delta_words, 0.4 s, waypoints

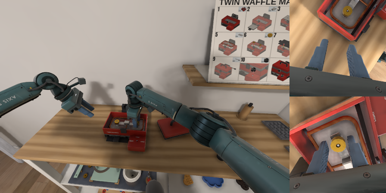R -43 456 399, 0 100 0, -27 0 -96, 35. L -262 367 388, 47 87 16, 32 0 -95, 36. Base. Head 4 36. Camera 523, 0 58 81, 100 0 0

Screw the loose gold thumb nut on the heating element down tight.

R right 1 down 1 near 1 ccw 48 L right 0 B500500500 E500501
